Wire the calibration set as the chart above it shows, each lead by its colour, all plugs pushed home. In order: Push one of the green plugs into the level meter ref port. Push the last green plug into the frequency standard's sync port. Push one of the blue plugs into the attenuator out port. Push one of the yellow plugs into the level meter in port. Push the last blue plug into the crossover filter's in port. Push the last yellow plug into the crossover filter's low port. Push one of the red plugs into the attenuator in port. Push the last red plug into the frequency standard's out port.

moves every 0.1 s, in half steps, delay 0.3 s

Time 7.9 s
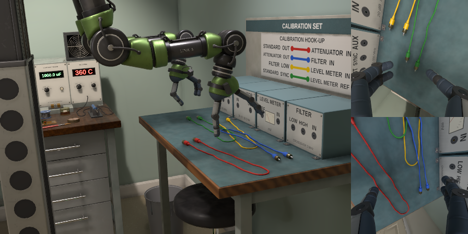C514 R538579542540591509589459520126t500425646i512574647m488574647e444521521 L504582653531594514424534444058t500538638i512464638m488464638e415521628

R358486458499502501500 L370490472487452507500t500494500i500505500m500505500
R358498458499504507500 L375490475487456507500i500501500m500501500
R360512460497504511500 L395490478490462507500t500496498i500503499m500503499
R361522461497504517500 L421492483493472504500t500498500i500502500m500502500
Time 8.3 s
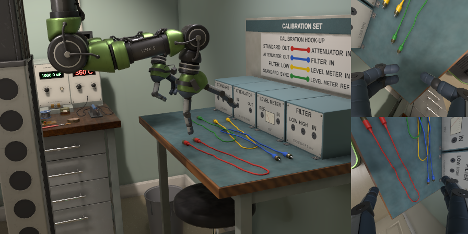C514 R517573536546588510586453518126t500425646i512574647m488574647e420521516 L484581649527595516442529424032t500526630i512476631m488476631e397521622

R361532464496504521500 L452496489t500496498i500503499m500503499
R363540465496504524500 L475498494t500501500i500500501m500500501
R366546468494502525500 L490500499499496501500t500500501i500500501m500500501
R373546469494502525500 Lt500501501
